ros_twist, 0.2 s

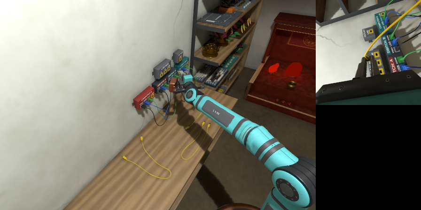R 789 -333 384, 83 -56 2, 3 1 -100, 12. Camera 213 449 1037, 52 -51 -68, -73 -68 -6

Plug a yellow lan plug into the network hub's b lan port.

twist: {linear: {x: 0.167, y: 0.021, z: -0.066}, angular: {x: 0.02, y: 0.08, z: 0.13}}
gripper: {position: 0.000}
